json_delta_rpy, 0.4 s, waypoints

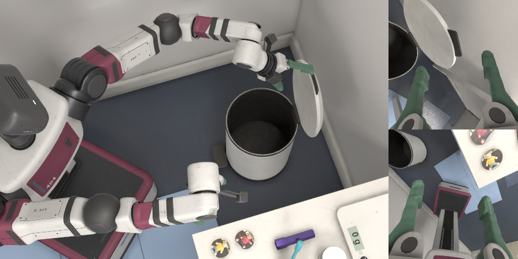R 491 95 838, 2 1 -100, 0 -100 -1, 100. L 513 561 665, 59 33 -73, 57 48 67, 98. Camera 689 -177 2313, -20 26 -94, 87 48 -5

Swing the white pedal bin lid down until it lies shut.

{"right": {"position": {"x": 0.1, "y": -0.1, "z": -0.4}}, "left": {"position": {"x": 34.9, "y": 29.2, "z": -32.5}, "rotation": {"roll": -0.3, "pitch": -0.3, "yaw": 0.3}, "grip": 0.48}}
